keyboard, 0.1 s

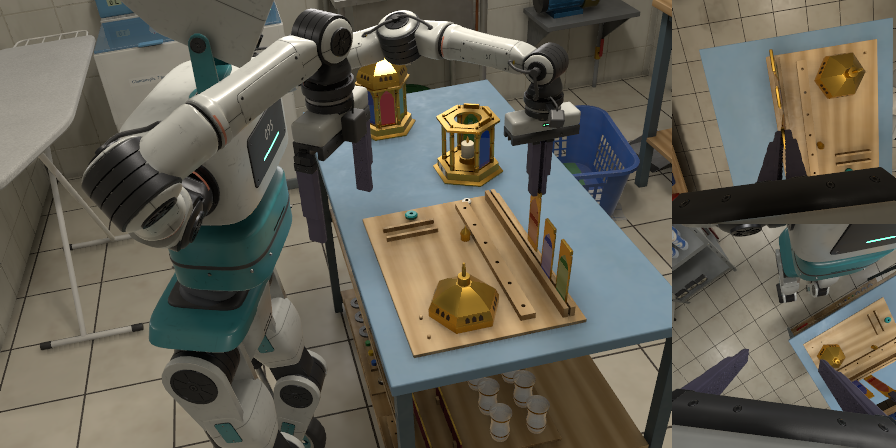R -52 580 855, 0 100 0, 50 0 87, 128. L 314 790 1172, 0 100 0, -98 0 -18, 6. Base. Camera 982, -6 58 81, 99 10 0

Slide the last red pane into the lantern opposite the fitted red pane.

L> a6 r11 w18 x6
